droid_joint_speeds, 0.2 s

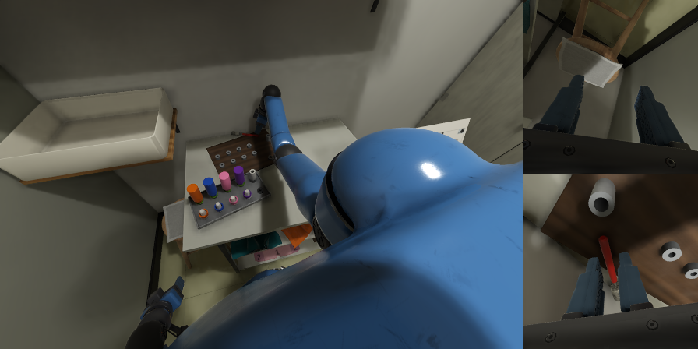R joints 29 54 54 14 -95 -68, 695 -500 871, 30 11 -95, -64 76 -12, 21. L joints -12 -38 140 0 -67 14, 327 163 744, 56 -12 -82, 1 99 -14, 58. Torso joints 542. Base. Head -38 52. Camera 89 -47 1460, 48 -38 -79, -62 -78 0

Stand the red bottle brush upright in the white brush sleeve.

[0.01, 0.16, -0.46, 0.01, 0.28, -0.12, 0.78, -0.01, 0.00, 0.00, -0.01, 0.00, 0.01, 0.38, 0.000, 0.000, 0.000, 0.00, 0.00, 0.00]
